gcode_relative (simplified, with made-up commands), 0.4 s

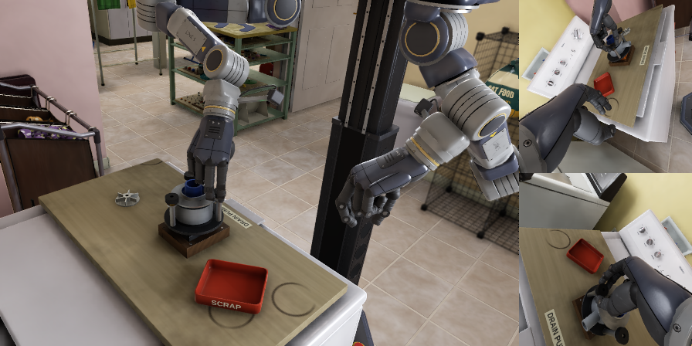R 474 40 142, 0 -1 -100, 79 61 0, 19, tips 15 30 124, 24 65 126, 6 63 125, -10 40 65, -22 40 59. L 367 294 172, 0 0 -100, -71 70 0, 27, tips 15 -26 124, 24 -68 125, 6 -68 125, -10 -40 66, -21 -39 59. Base. Camera 913 550 567, -64 -59 -49, -71 70 7

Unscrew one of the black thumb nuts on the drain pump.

T1 G91 G1 X0.6 Y0.4 Z-0.5 A-0.4 B0.2 C27.8 S3.3
T1 M100 (thumb) -0.1 0.6 -0.4
T1 M100 (index) -0.6 -2.3 -0.9
T1 M100 (middle) -0.5 -3.4 -0.3
T1 M100 (ring) 0.0 -0.1 -3.7
T1 M100 (little) 1.0 1.0 -2.2
T2 G91 G1 X0.0 Y0.3 Z-0.1 A0.0 B0.0 C0.0 S27.8
